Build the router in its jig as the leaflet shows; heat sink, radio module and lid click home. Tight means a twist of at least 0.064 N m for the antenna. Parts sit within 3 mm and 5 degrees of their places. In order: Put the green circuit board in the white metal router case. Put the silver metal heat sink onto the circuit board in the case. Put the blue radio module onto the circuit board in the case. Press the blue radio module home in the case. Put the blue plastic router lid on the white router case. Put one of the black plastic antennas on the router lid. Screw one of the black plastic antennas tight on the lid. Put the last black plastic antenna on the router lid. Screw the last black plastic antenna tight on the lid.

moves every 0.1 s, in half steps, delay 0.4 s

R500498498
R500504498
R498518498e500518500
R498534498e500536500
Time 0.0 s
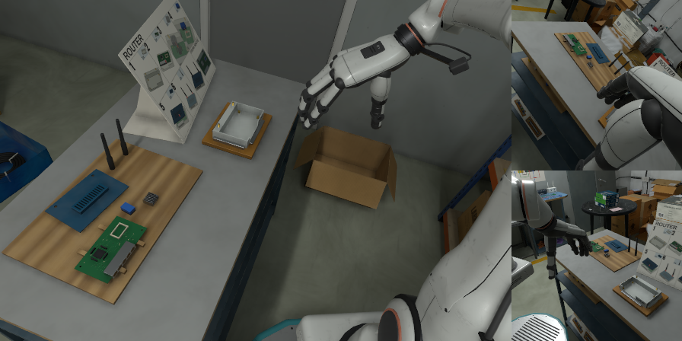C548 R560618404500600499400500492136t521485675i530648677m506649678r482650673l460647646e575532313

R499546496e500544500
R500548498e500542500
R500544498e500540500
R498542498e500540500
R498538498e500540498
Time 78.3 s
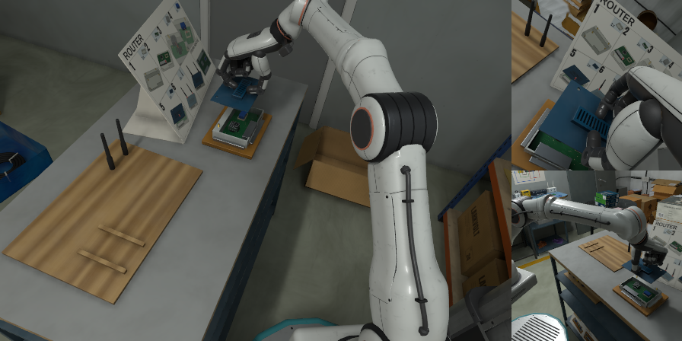C548 R504649462499600499406500533013t524542655i526588657m509564589r485560580l469559572e557580355

hold
R500498498
hold
hold
hold
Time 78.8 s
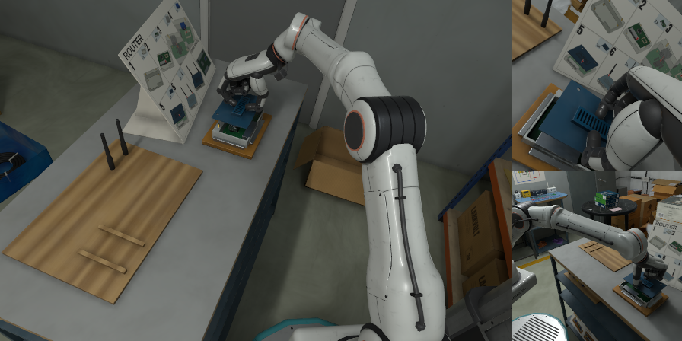C548 R504661463500600499406500533013t524542655i526588657m509564589r485560580l469559572e557582357

R499498496
R497498496
hold
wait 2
R501500496
R503502493
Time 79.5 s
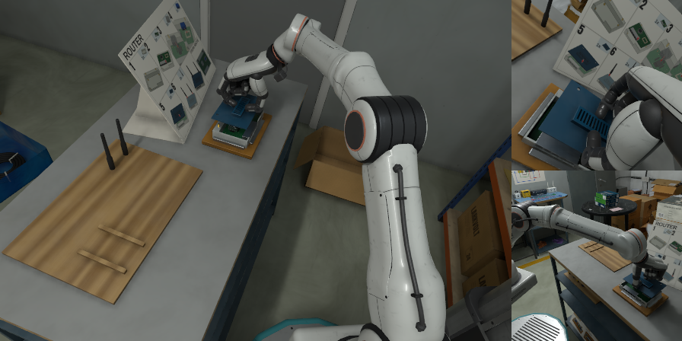C548 R504661463500600500406500533013t524542655i526588657m509564589r485560580l469559572e557582357

R502504491
R504504491
R504506491
R504506491
R504506489
R502506491502500500500
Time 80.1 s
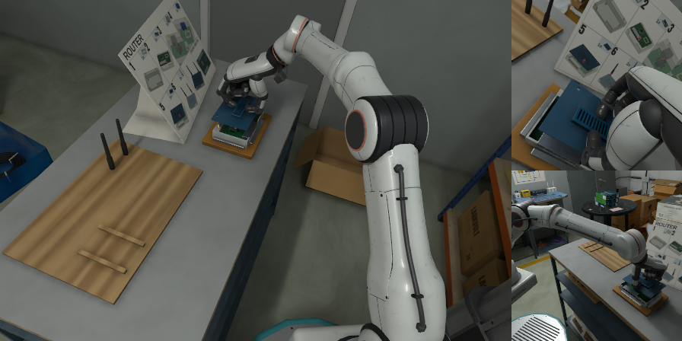C548 R504662462500600500406500533013t524542655i526588657m509564589r485560580l469559572e557581356

R503504493
R503506493
R501506496
R500506498
R500506498
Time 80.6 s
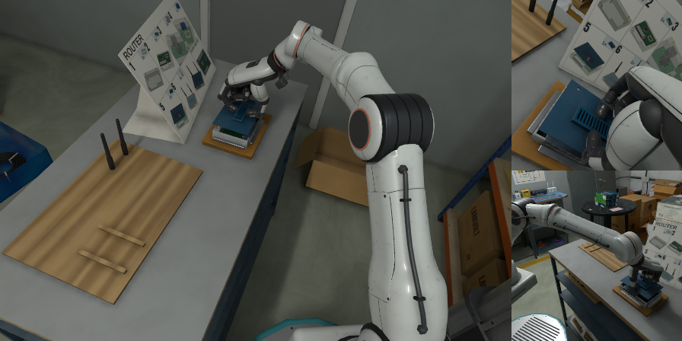C548 R505665460500600501406500533013t524542655i526588657m509564589r485560580l469559572e558579354

R502506498
R502506498
R500508498
R500508498
R500506498
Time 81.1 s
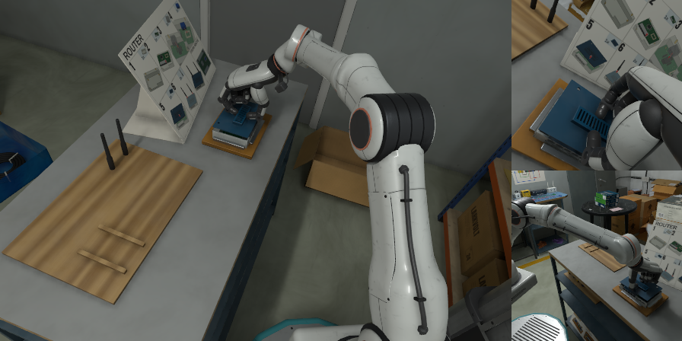C548 R506667460500600500406500533013t524542655i526588657m509564589r485560580l469559572e558579354

R500504498
R500504498
R500504498
R500506498
R500508498
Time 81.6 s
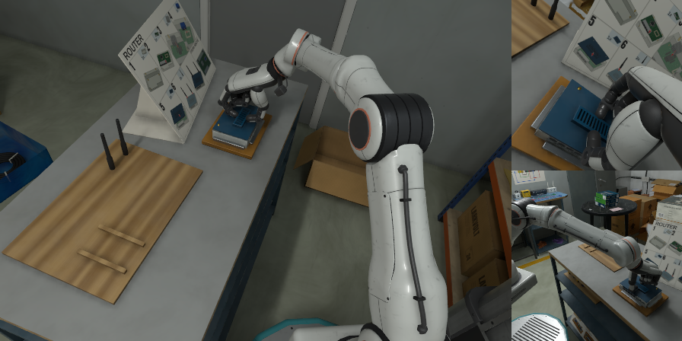C548 R506669460500600500406500533013t524542655i526588657m509564589r485560580l469559572e558580355

R500498498
hold
hold
hold
hold
hold
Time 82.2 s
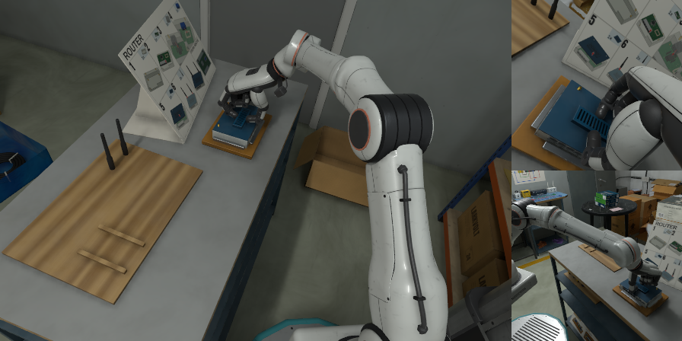C548 R506669460500600500406500533013t524542654i526588656m509564589r485560580l469559572e558580355

R499500496
R501504496
R500508498
R500510498
R500514498
R502516498
R502518498500500498500t502509497i501493497r500501499
R501522496
R501524496
R501526496t500509498i500492498
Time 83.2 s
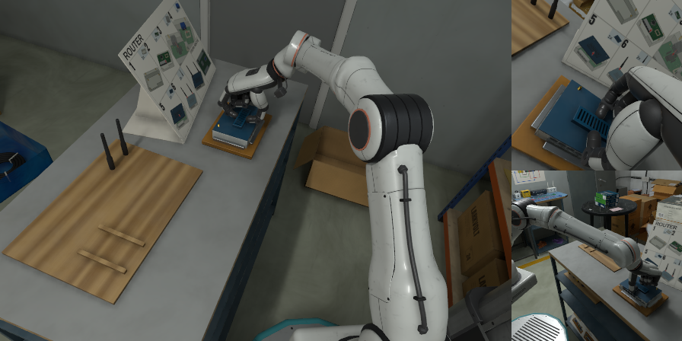C548 R505670460500600501406500533013t524541654i526587656m509564589r485560580l469559572e557580355

R501526496
R500498498
hold
hold
hold
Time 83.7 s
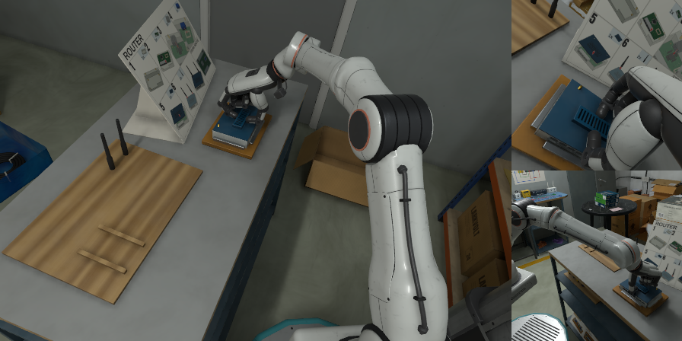C548 R505670460500600501406500533013t524541653i525587654m509564589r486561579l469559572e557580355

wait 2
R501500496t501505499i501495499
Rt500501500i500499500
R502500498t500499500i500501500
Rt500498500i500501500
Rt500498500i500502500
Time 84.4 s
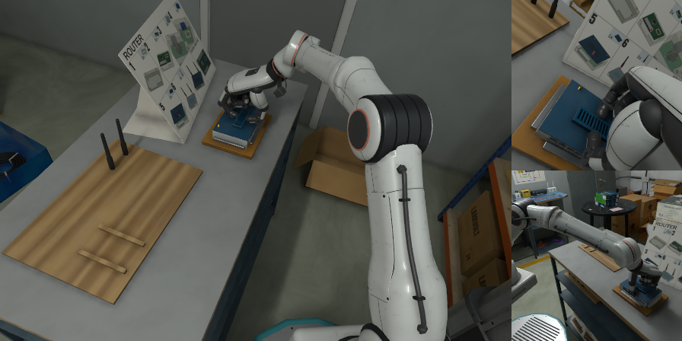C548 R506670460501600500406500533013t524542654i525588656m509564589r486561579l469559572e557580355

R500496498t500497500i500503500
R500482498t500493500i499509500m500498505r500499502l500499502
R500466498t500496500i499510500m500499508r500497509l501497508
R500458498i499506500m500499508r500499507l500499506
R500466498m500500509r500499504l501499503
R502484498m500499508r500500503l501498504
R500494498t500500501i500499501m500499506
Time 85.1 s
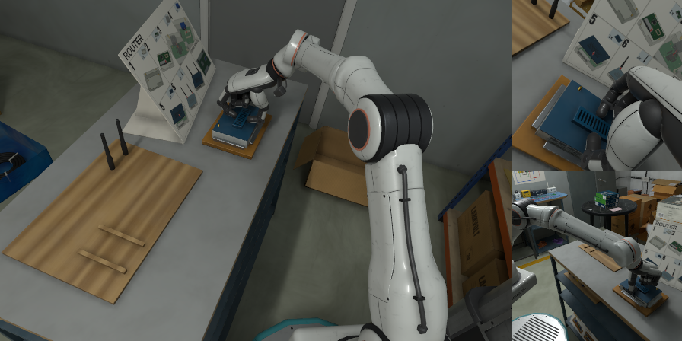C548 R506668460501600500406501533023t524535654i524595656m509563592r486560581l469558573e557579354

Rr500500503l501499504
R500498498r500500503l501500502
Rm500500501
Rt500497505i499506507r500499502l500500501
Rt500484516i497521518r500499502
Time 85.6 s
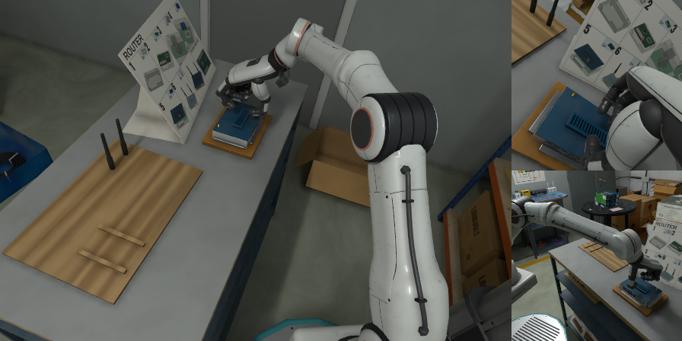C548 R506662460501600500406501533024t524535655i524599656m509562604r486558590l469555582e558578354

Rt499466521i497538519
Rt501459514i499536511l501501501
Rt499469504i501526501
Rt498485499
Rt498494499
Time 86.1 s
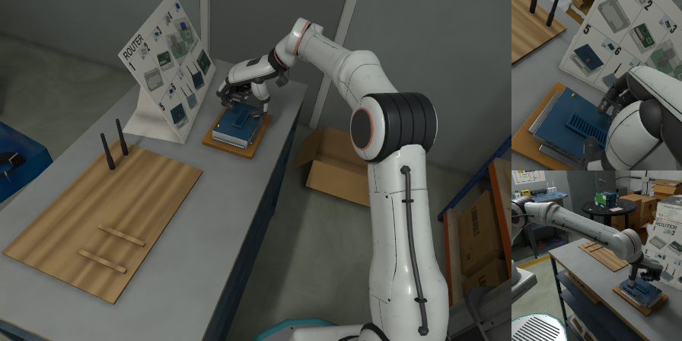C548 R506662460501600500406501533043t524524667i521615672m509562605r486557593l469555584e558578354

Rt499498499
R499496496t500505501i500490502
R495484485t500512501i500485502
R490468469500498502500t500514501i500483501
R486450452i500487500
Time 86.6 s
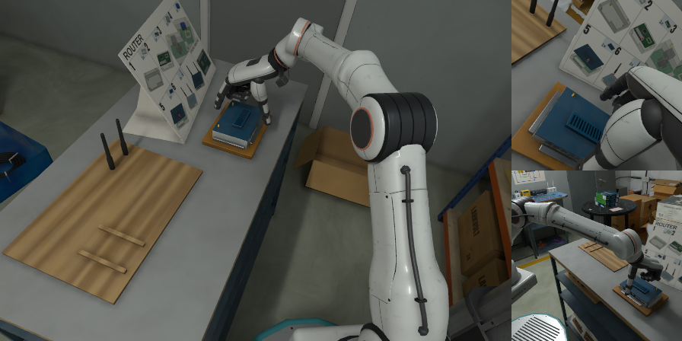C548 R506662460501600500406501533099t522485675i521648676m509562605r486557594l470556585e558578354

R483442438498498500500i500488500
R479434427498498500500i500487500
R476430423498496500500t499502498i500487500
R474430422t500508500i500488500
R466432423496496501500t500513500i500488500
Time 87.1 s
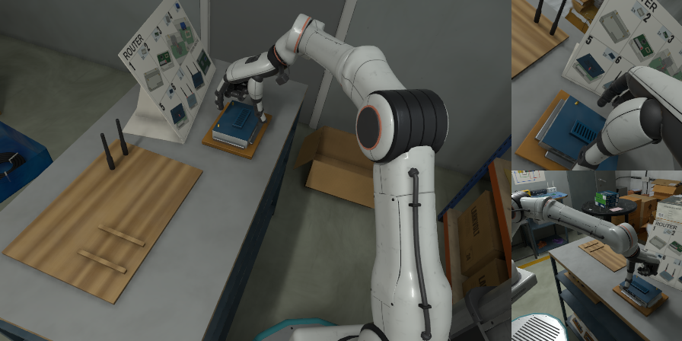C548 R503653451500600501405499532071t522501678i521625678m509562605r486557594l470556585e558570345

R449442431496496503500t500512500i500488500
R431454441496496503500t500511500i500490500
R414472456496494503500t500511500i500496500
R402486471496494503500t500511500i500497500
R398496478498494502500t500511500
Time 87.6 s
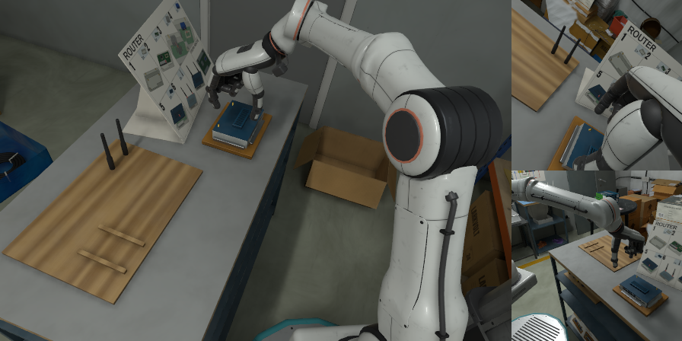C548 R496637433498600501405498530052t522510677i522607678m509562605r486557594l470556585e558558328

R396498480499494504500t500512500
R396498482499496504500t500502500i500496500l500500499
R397498484499496504500t500505499i500491499m500500497r500500497l500500497
R398498482501496506500t500503500i499500500m500501500r500499500l500499500
R398500482501496506500t500506499i500498499m500501500r500499500l501500500
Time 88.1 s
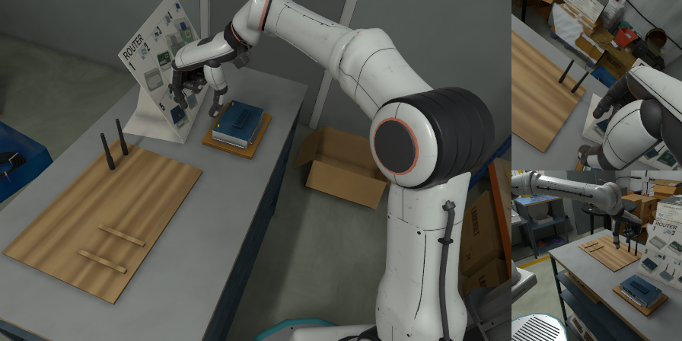C548 R470632423497600498403497525032t522528677i522599678m509562605r486557594l470556585e550561329

R396500482499494506500t500502500i500504500m500500502r500500502l500500502
R399508486i500502500
R416534491501496506500
R433560493
R460578502
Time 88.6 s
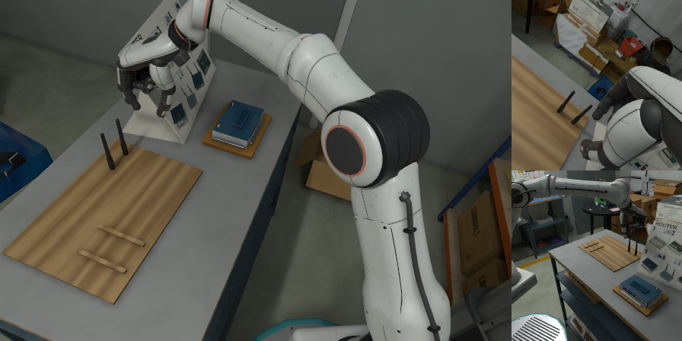C548 R442632419495600497402496521022t522535676i522595677m509562605r486557593l470555584e537570335

R478576504501500504500
R491558506
R496538503
R500516500
hold
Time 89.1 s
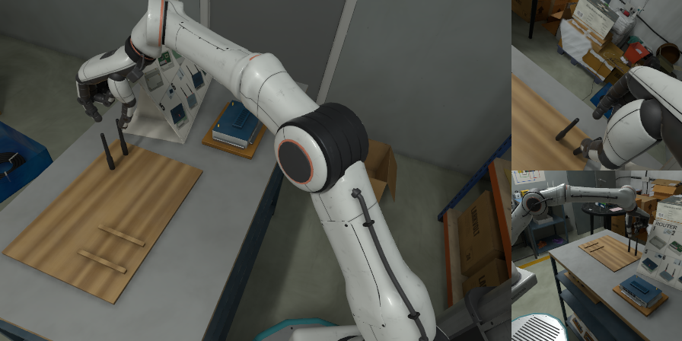C548 R423646417494600496402494518023t522535676i522598678m509562605r486557594l469555585e527579340

hold
hold
R502498500
R504498501
hold
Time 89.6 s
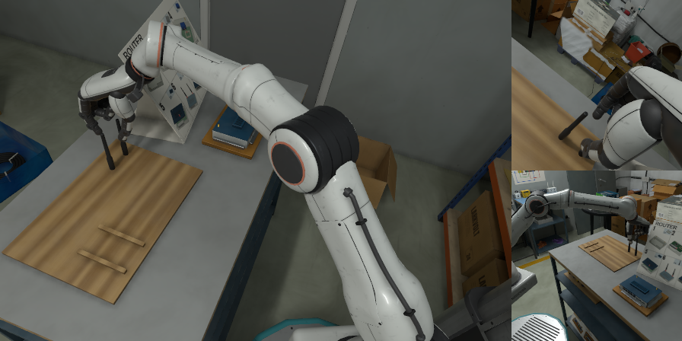C548 R422653418492600496402493518023t522535676i522598678m509562605r486557594l469555585e527580341

hold
hold
R499502486
R495508475
R494510469
R494510473
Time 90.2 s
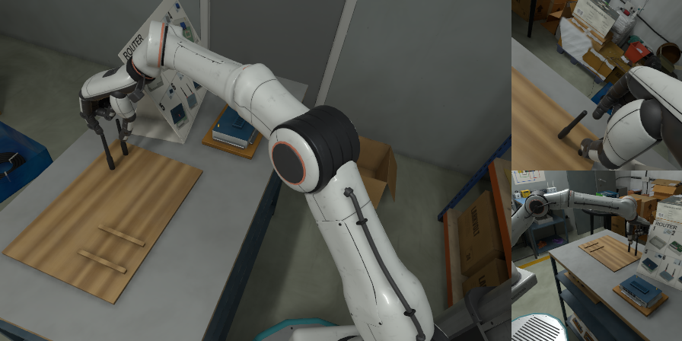C548 R422653418492600496402493518023t522535676i522598678m509562605r486557594l469555585e527580341

R495508476
R498504480
R500502488
hold
hold
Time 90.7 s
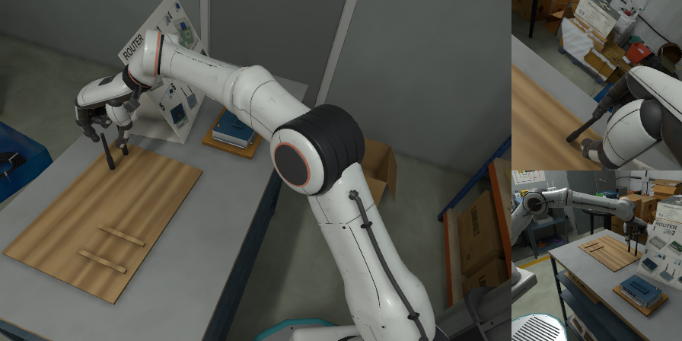C548 R421656413492600496402493518023t522535676i522598678m509562605r486557594l469555585e527577337

hold
hold
hold
R502496498
R501496496
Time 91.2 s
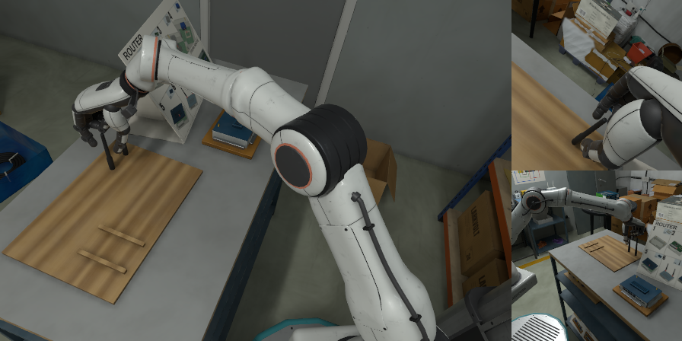C548 R420657411492600496402493518023t522535676i522598678m509562605r486557594l469555585e527576336

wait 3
Rt500504500i500497500
hold
Ri499497500
Rt499503500i499497500
Ri499496500
Rt500503500i500496500
Rt500503500i500496500
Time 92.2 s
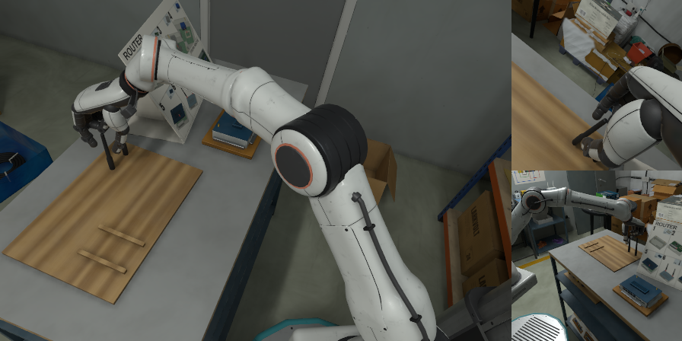C548 R420657410492600496402493518018t522539676i522595678m509562605r486557594l469555585e527576336

Rt500503500i500495500
Rt500503500
Rt500503500i501495500
Rt500503500i501495500
Rt500503500i501495500
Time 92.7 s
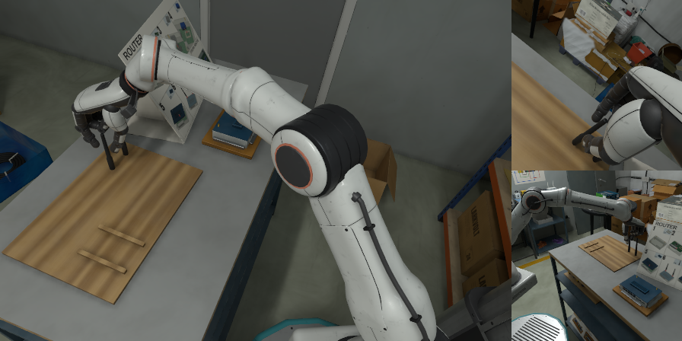C548 R420657410492600496402493518011t521543676i522590678m509562605r486557594l469555585e527576336

Rt500503500i500495500
Rt500503500i500495500
Rt499503500i500495500
Rt500503500i501495500
Rt500504500i501495500
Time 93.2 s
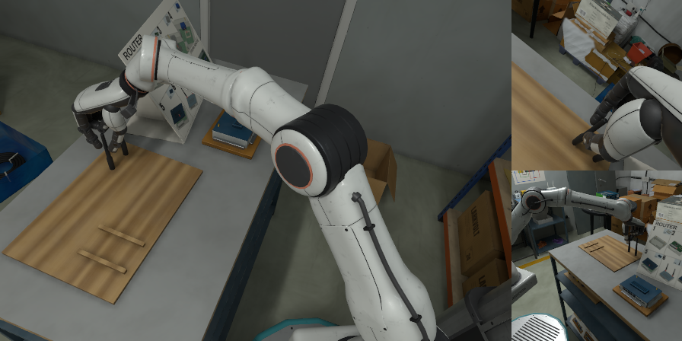C548 R420657410492600496402493518003t522548676i523582678m509562605r486557594l469555585e527576336

Rt500502500i500497499r500500499l501500499
Rt501505498i501494497m500500497r500500497l501501497
Rt501509497i502491496m500499495r500500496l501501496
Rr500500496l501501496
Rt501509497i501491497m500500495r500500496l501501496
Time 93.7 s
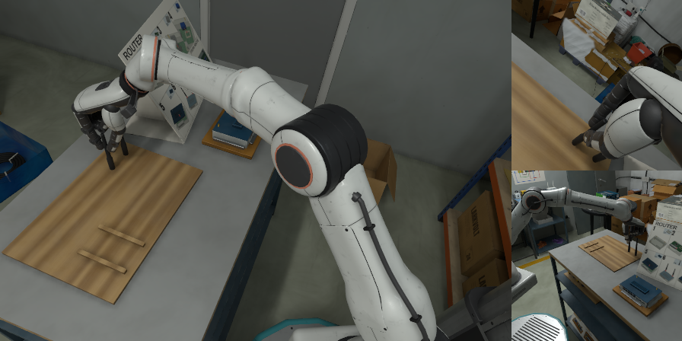C548 R420656410492600496402493518000t521550677i523577679m509562605r486557594l470555585e527576336

Rm500500495r500500496l501501497
Rr500501496l500501497
Rt501509498m500500496r500501496l500500497
Rm500500496r500501496l500501497
hold
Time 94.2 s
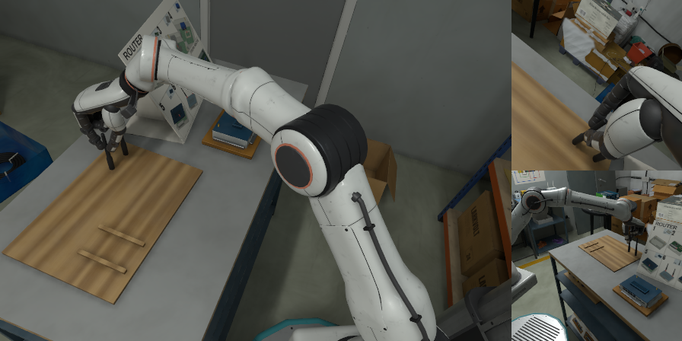C548 R420657410492600496402493518000t521551676i523577678m509561598r486557587l470557579e527576336

R502486498m500501496r499501497l500501497
R502468498
R516452497m500501497r499502498l500501498
R540442496m500502498r500502498
R565442497
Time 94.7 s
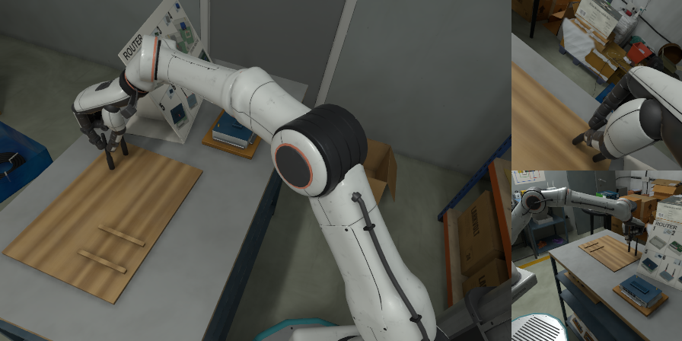C548 R420656410492600496402493518000t521551676i523577678m509562592r486558582l470559574e527576336

R583448497
R595462505
R600468518
R595478534
R588488549
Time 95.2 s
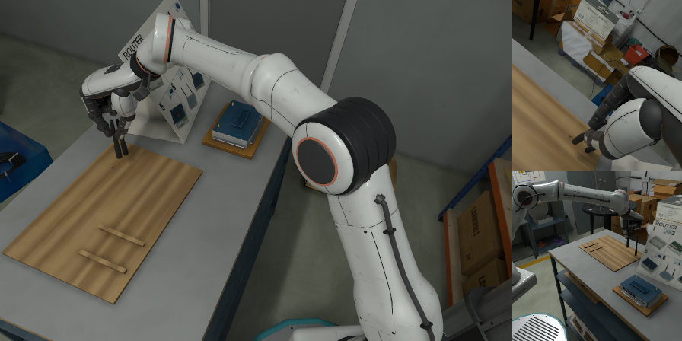C548 R432642410491600497402492519000t521551676i523577678m509564589r486560580l469560572e536567331

R584496562
R581500567
R581500565
R581500565
R579498566
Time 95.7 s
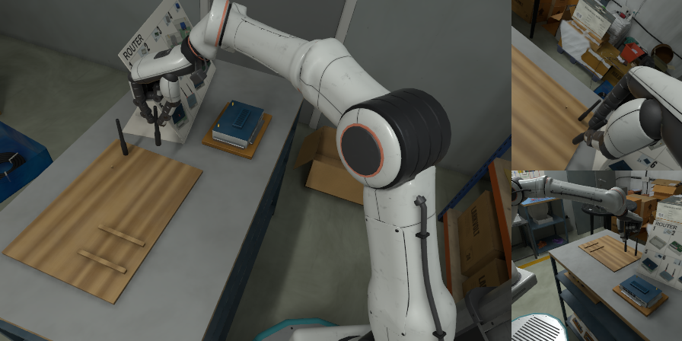C548 R456637421491600497402492518000t521551676i523577678m509564589r486560580l469560572e546564332

R579500566
R574502562
R567506556
R545512542
R524518528t502509497r499501499
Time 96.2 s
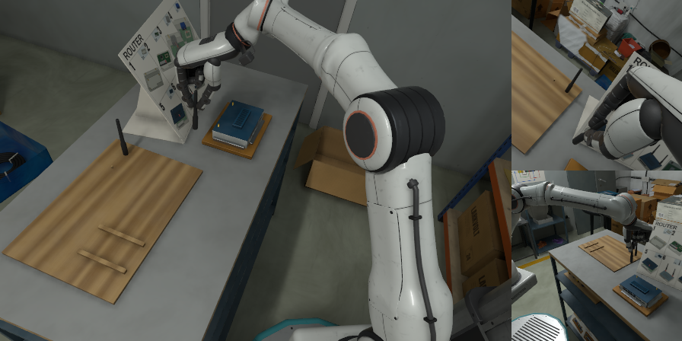C548 R478637439491600496402492518000t521551676i523577678m509564589r486560580l469560572e551570343

R509516513
R503508504
hold
hold
hold
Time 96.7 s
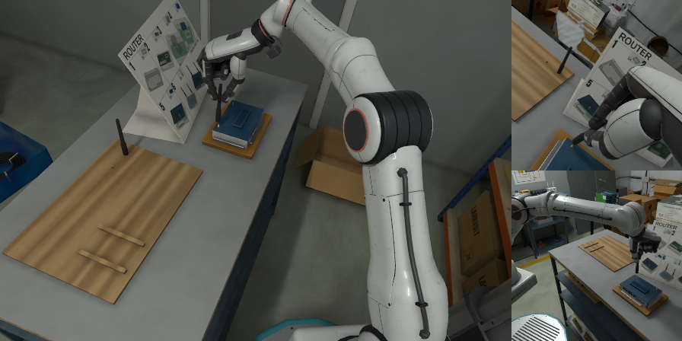C548 R489641450492600496402493518000t521551676i523577678m509564589r485561579l469560572e554577351

hold
hold
R500498498
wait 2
R500500498
R500502498
R500506498
R500508498500498500500
R500510498
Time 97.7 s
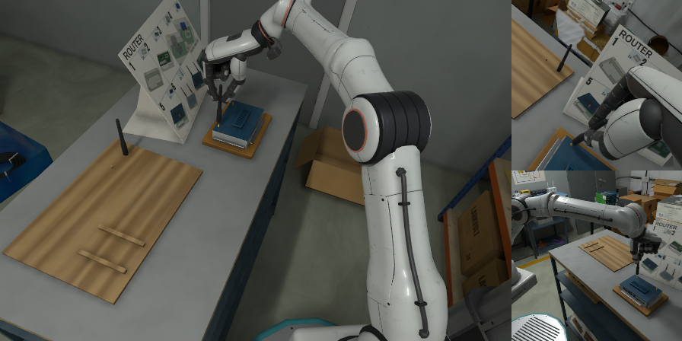C548 R489642450492600496402493518000t521551676i523577678m509564589r485561579l469560572e554577351

R500508498
R500506498
R500506498
R500506498
R502506498
